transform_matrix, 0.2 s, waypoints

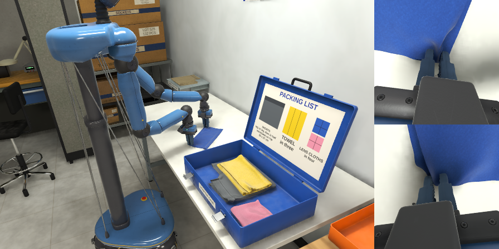R 413 -112 20, 4 -3 -100, 71 -70 5, 12. L 609 65 20, 4 -3 -100, -71 70 -5, 12. Base. Camera -82 -1482 850, 30 85 -43, 93 -36 -7
right matrix: 0.704 0.709 0.043 0.413 0.710 -0.703 -0.027 -0.112 0.011 0.050 -0.999 0.020; gripper: 0.012
left matrix: -0.704 -0.709 0.041 0.609 -0.710 0.704 -0.028 0.065 -0.009 -0.049 -0.999 0.020; gripper: 0.012
base: 0.000 0.000 0.000

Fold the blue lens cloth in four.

right matrix: 0.704 0.709 0.043 0.412 0.711 -0.703 -0.027 -0.111 0.011 0.049 -0.999 0.022; gripper: 0.024
left matrix: -0.704 -0.709 0.041 0.608 -0.710 0.704 -0.027 0.065 -0.010 -0.049 -0.999 0.022; gripper: 0.024
